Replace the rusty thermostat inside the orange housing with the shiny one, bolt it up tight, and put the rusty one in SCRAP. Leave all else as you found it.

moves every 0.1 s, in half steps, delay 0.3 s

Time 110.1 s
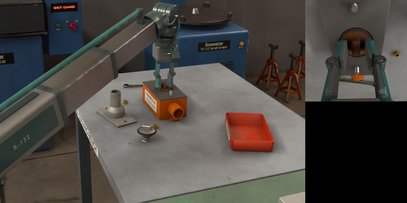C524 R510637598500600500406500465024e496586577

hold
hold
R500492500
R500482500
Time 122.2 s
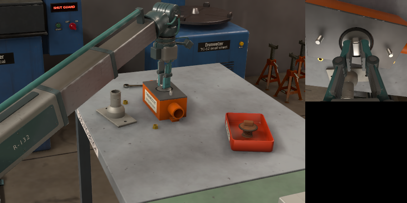C524 R510636598500600500558500419013e496585578

R500500500
R499486499
R494462497
R476448490
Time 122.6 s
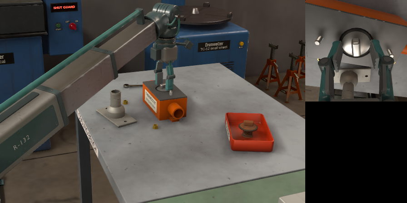C524 R510637598500600500558500419045e496586578

R446456474
R415474460
R394488447
R383500444
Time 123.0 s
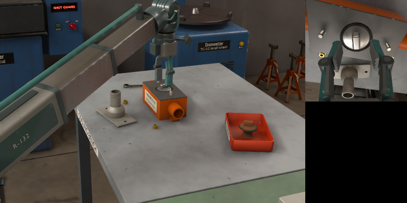C524 R508632597500600500558500419045e495581577

R381506443
R387508446
R400510450
R427510463
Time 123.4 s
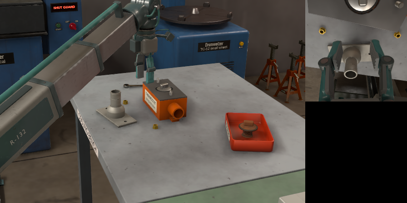C524 R491628589500600500558500418045e479579568

R460506480
hold
hold
hold
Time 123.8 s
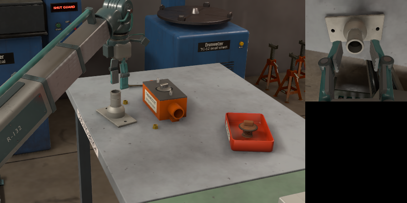C524 R473630580501600500558500419045e462581559

R501528501500500500508
R501554501
R500568500
R500562500
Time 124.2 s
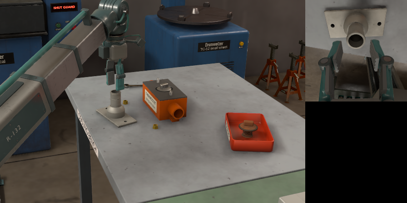C524 R471630579500600500558500418045e460581558

R500546500
R500532500
hold
hold
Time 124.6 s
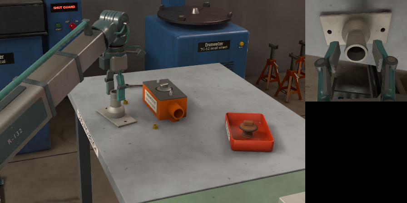C524 R471640579500600500558500419053e460590558

hold
R500500500
hold
R500500500500500500460
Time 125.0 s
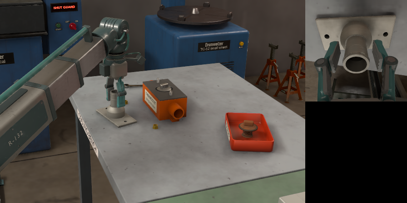C524 R471645579500600500558500419053e460594558

R500500500500500500460
R500500500500500500460
hold
R500500500500500500460
R500500500500500500467
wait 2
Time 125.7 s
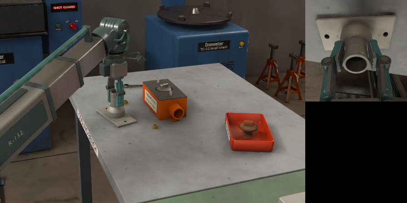C524 R471645579500600500558500419033e460594558

R501496501
R507470504500504500500
R517440509500506500500
R541416519500510500500
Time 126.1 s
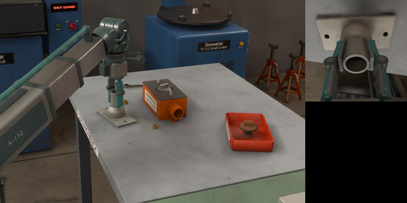C524 R471645579500600500558500419032e460594558

R564410530500514500500
R580414538500516500500
R588420543500516500500
R593430546500516500500
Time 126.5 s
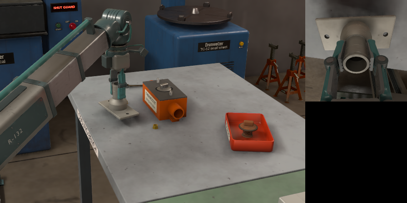C524 R474636581500600500555500417032e463586560

R599440548500518500500
R602456548500516500500
R596474546500516500500
R575504536501512499500
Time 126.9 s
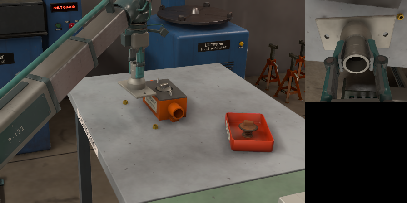C524 R489622588500600500547500411032e478573568

R549526524501510499500
R524528510
hold
hold
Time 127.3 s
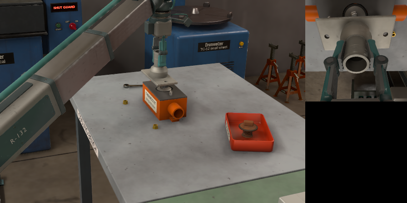C524 R507616596500600500537500407032e494568577

hold
hold
R500508500500502500500
R500516500
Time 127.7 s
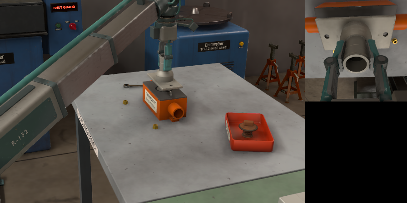C524 R510620598500600500535500406032e497571578

R500522500
R500524500
R500522500
R500522500
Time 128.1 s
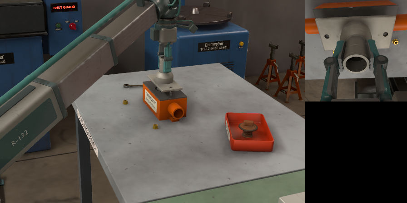C524 R510622598500600500534500406032e496572578

R500514500
hold
hold
R500506500500500500513
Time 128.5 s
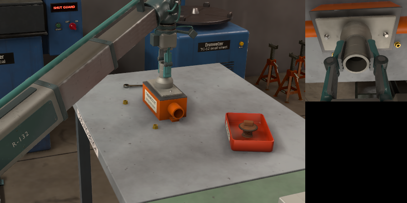C524 R510626598500600500534500406032e496576578

hold
hold
hold
hold
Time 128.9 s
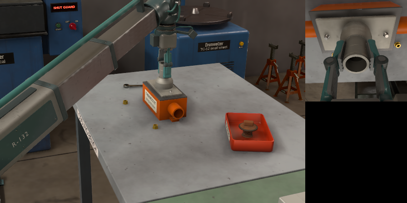C524 R510627598500600500534500406035e496576578

hold
R500480500
R500448500
R497420500500502500500
R492410503500506500500
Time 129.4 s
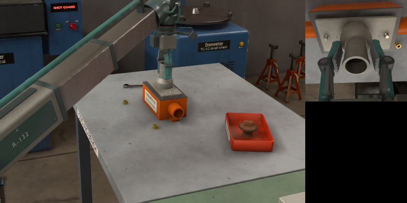C524 R510627598500600500534500406046e496577578

R475430506500510500500
R450464513500516500500
R426506520499522501500
R412542525499526501500
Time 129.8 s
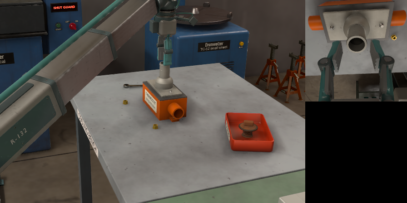C524 R509613598500600500532500405046e496567578

R408568527500530500500
R409586525500530500500
R415594522500532500500
R426602520500532500500
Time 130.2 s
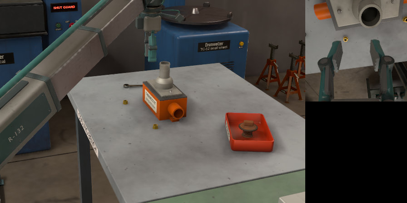C524 R496615602500600500519500402046e486565581

R441602517501530501500
R459596510501526501500
R476572507501518501500
R489540503500510500500
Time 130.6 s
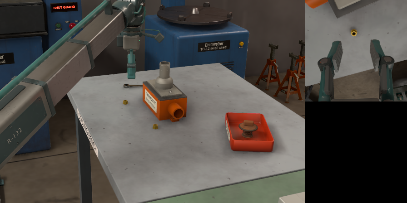C524 R481633606500600499499499400046e472580584

hold
hold
hold
hold
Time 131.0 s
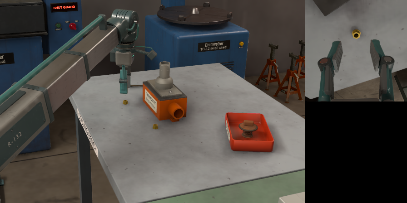C524 R477644607500600500488500401046e467592585

hold
R501522499500500500480
R501546499500502500500
R500554500
R500546500
R500532500
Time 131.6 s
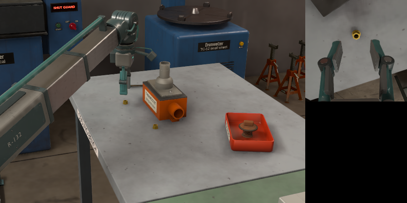C524 R477646607500600500488500401045e467593585

R500522500
R500514500
hold
R500502500
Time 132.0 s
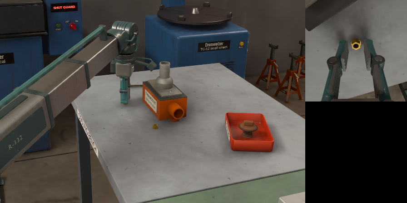C524 R477654607500600500488500401026e467601584

hold
hold
R500500500500500500474
hold
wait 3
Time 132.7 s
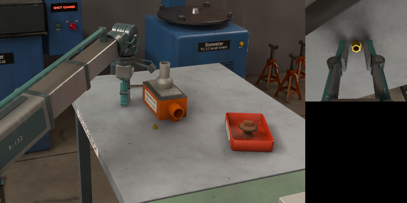C524 R477655607500600500488500401026e467602584

hold
hold
hold
R501482501
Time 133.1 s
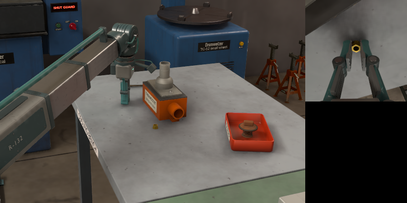C524 R477655607500600500488500401013e467602584

R503448500
R513414501
R527392504
R548392509
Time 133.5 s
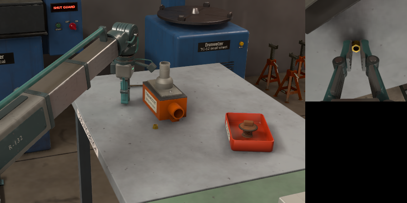C524 R477654607500600500488500401013e467602584

R569400513
R590424517
R606452519
R602486517
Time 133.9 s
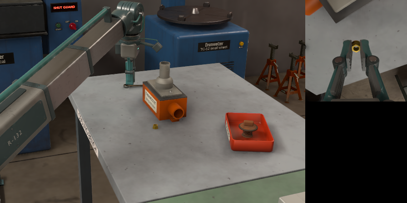C524 R483635608500600500488500401013e471587586

R578518513
R547530507
hold
R506508500
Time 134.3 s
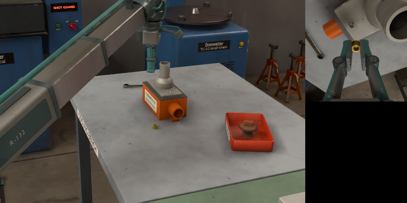C524 R501628611500600500488500401013e487577590

R500502500
hold
hold
hold
R500506500
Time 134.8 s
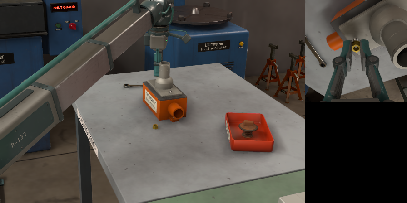C524 R505631611500600500488500401013e492580591

R500512500
R500514500
R500514500
hold
hold
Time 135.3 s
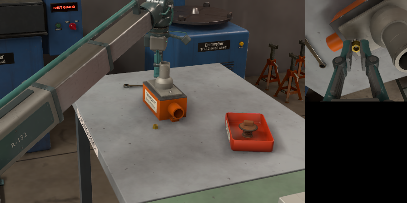C524 R505632611500600500488500401013e492581591

hold
R500502500
R500502500500508500500
R500502500500544500500
R500502500500586500500
R500502500500616500500
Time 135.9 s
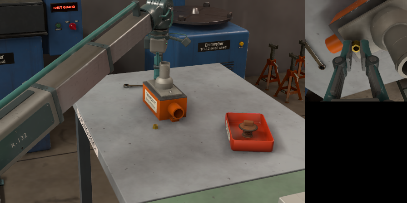C524 R505634611500600500488500401013e492583590

R500502500500626500500
R499502501500630500500
R499502501500630500500
R500502500500628500500
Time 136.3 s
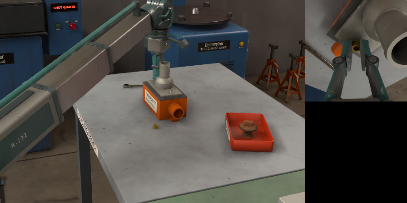C524 R505634611500600500447500415013e492583590

R500502500500628500500
R500502500500628500500
R500502500500630500500
R500502500500630500500
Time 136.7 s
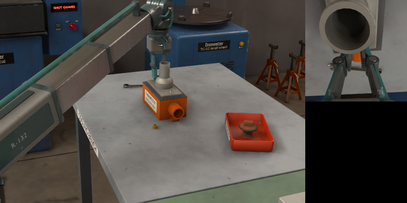C524 R505634611500600500402500479013e492583591

R500502500500628500500
R500502500500628500500
R500502500500628500500
R500502500500630500500
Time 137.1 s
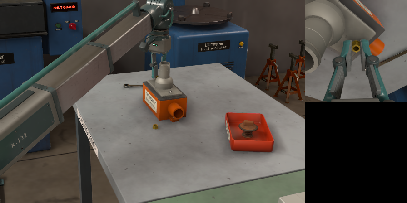C524 R505634611500600500417500556013e492583591

R500502500500630500500
R500502500500628500500
R500502500500628500500
R500502500500628500500
